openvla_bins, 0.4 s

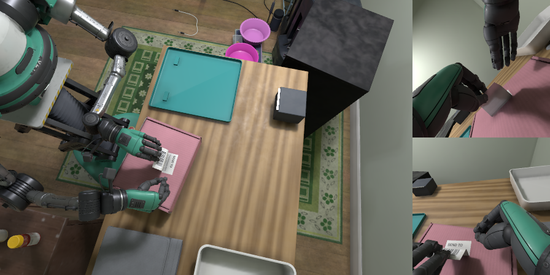R -138 141 716, 31 -33 89, 88 44 -14, 0, tips 14 40 124, 21 48 125, 4 50 125, -12 51 122, -27 53 109. L -171 65 752, 65 37 67, -64 -22 74, 0, tips 15 -41 124, 21 -53 126, 4 -51 124, -12 -48 121, -27 -50 109. Base. Camera 1703, 2 -33 -95

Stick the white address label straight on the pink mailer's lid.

128 127 129 128 130 134 0 128 128 128 129 129 128 128 128 128 128 128 128 128 128 128 120 128 133 129 129 140 0 129 128 128 128 129 128 128 128 128 128 128 128 128 128 128 128 128 128
